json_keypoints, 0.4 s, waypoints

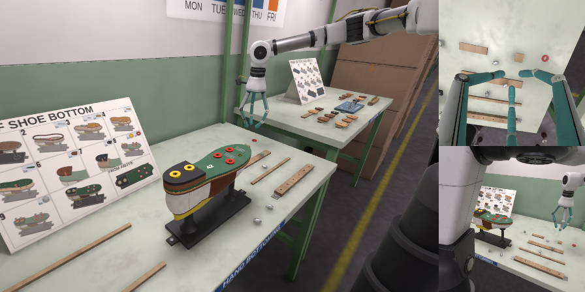R 527 -391 129, 0 0 -100, -57 -82 0, 33, tips 0 -23 199, 20 12 199, -20 11 199. Base. Camera 242 495 482, 39 -80 -45, -89 -46 5
{"arm": {"points": [527.5, -391.6, 248.8, 542.0, -369.4, 128.8, 511.8, -412.8, 128.7], "thumb": [0.0, -23.1, 199.3], "index": [19.7, 11.6, 199.4], "middle": [-19.7, 11.2, 199.4]}, "base": [0.0, 0.0, 0.000]}

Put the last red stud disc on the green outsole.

{"arm": {"points": [538.0, -496.0, 171.1, 553.2, -474.2, 51.1, 522.9, -517.8, 51.1], "thumb": [0.0, -22.9, 199.4], "index": [19.5, 11.6, 199.4], "middle": [-19.3, 11.5, 199.2]}}
